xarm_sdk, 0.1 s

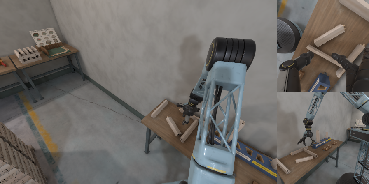R 635 -267 186, 6 8 -100, 91 -40 2, 56, tips 0 -41 176, 30 125 157, 0 38 178, -30 124 157. Base. Camera 25 192 1021, 76 -10 -64, -13 -99 0
arm.set_servo_cartesian([635.1, -267.2, 185.6, 178.9, -5.4, 66.3])
arm.set_gripper_position(312)
arm.move_thumb(0.0, -40.7, 175.8)
arm.move_index(30.3, 124.7, 156.9)
arm.move_middle(0.0, 38.5, 178.0)
arm.move_ring(-30.3, 124.5, 156.9)
base.move(0.0, 0.0, 0.0)

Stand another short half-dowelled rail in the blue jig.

arm.set_servo_cartesian([629.3, -265.4, 171.6, 176.1, -5.7, 86.0])
arm.set_gripper_position(313)
arm.move_index(30.3, 124.2, 157.0)
arm.move_middle(0.0, 38.6, 177.9)
arm.move_ring(-30.3, 124.8, 156.7)
